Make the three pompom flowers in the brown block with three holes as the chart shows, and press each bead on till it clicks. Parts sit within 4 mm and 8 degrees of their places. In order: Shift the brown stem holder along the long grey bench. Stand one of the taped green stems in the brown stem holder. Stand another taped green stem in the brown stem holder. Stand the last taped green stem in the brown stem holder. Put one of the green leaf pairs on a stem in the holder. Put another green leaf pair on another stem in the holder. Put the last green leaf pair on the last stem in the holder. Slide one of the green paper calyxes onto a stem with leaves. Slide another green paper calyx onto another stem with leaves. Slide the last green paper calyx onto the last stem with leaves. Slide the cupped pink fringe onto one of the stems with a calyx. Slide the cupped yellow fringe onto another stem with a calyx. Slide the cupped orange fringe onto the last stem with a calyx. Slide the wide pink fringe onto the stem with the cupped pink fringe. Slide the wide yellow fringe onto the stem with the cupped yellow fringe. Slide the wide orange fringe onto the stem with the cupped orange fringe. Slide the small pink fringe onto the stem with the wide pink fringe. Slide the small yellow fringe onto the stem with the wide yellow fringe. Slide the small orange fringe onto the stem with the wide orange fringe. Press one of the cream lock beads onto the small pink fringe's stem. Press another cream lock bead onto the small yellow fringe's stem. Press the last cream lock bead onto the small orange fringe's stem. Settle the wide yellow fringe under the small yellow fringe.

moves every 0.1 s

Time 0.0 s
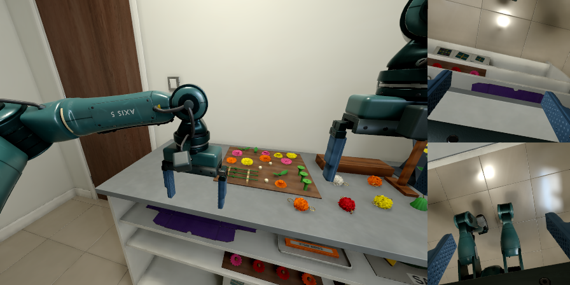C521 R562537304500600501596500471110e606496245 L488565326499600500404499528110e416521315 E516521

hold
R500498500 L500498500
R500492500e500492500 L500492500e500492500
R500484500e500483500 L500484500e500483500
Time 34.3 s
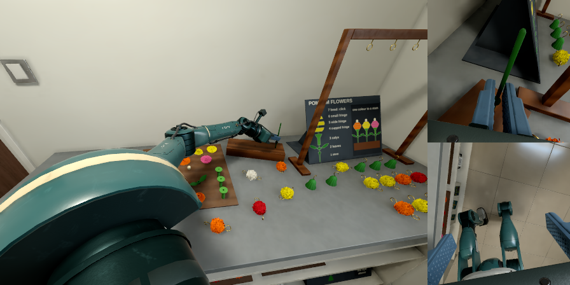C532 R595533250501600500557500418110e594492176 L577600418587543525527500404015e475565353 E555532

hold
L496497498
L486493496
L472489492500500502500
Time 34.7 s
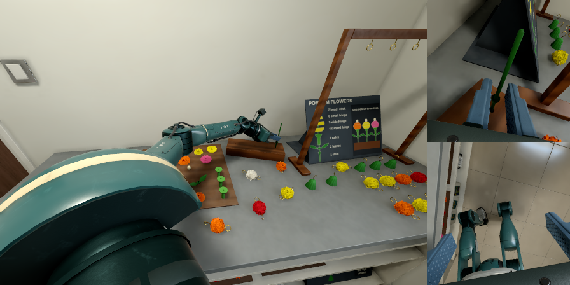C532 R595533250501600500557500418110e594492176 L574599417587543525527500404018e471564354 E555532

L459487485499501505500
L451489478497501510500
L448496473495502515500
L447500470495502518500
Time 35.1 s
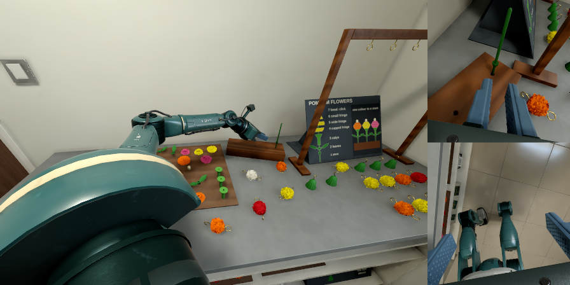C532 R595533250501600500557500418110e594492176 L555595409581555522526501404018e451554353 E555532

L446502469495503519500
L446502470494503520500
L446502471494503520500
L446501471495502520500
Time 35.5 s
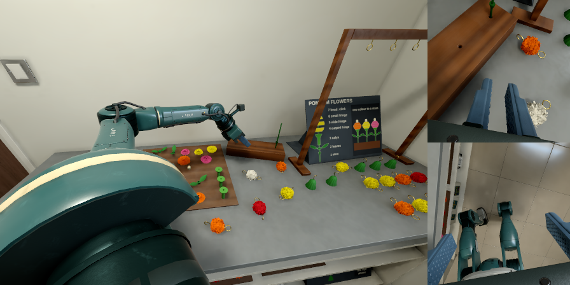C532 R595533250501600500557500418110e594492176 L533596396563576515523500403018e435547348 E555532

L446500470495502520500
L446500470495502520500
L445501470495503520500e477494485
L444501471496503521500e477496483
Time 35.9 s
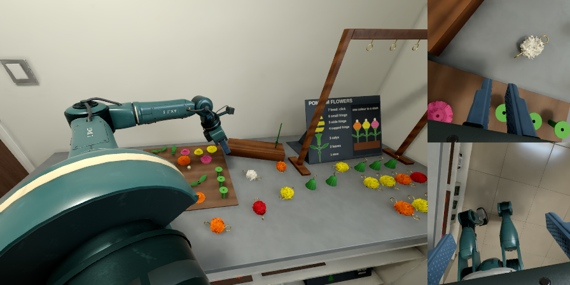C532 R595533250501600500557500418110e594492176 L510596384540591509521500402018e424543340 E555532

L444502471496503521500e480496483
L444504470496502521500e480495482
L444507470495502520500
L445508471496502520500
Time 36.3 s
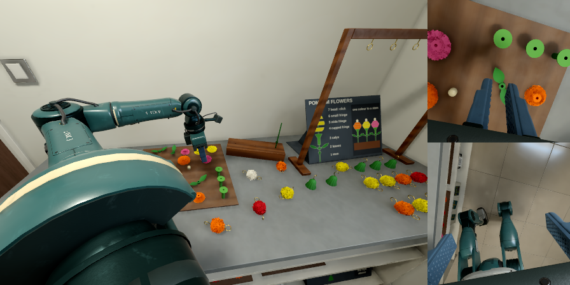C532 R595533250501600500557500418110e594492176 L486597371512599503518500402018e415540332 E555532

L444510472496502521500
L444511471496502521500
L444512471496502520500
L444511471496502520500e488488480
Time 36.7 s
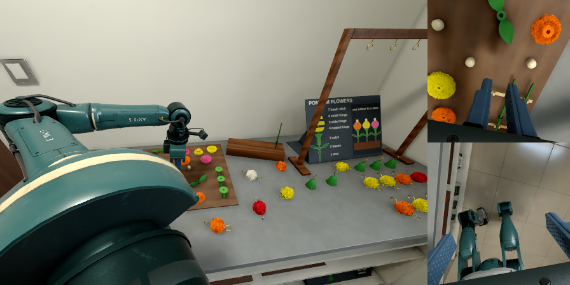C532 R595533250501600500557500418110e594492176 L463602359484599498515500401018e408535324 E555532

L446510472497502520500e488490480
L454509476497502517500
L465506482498502513500
L478504489499501508500
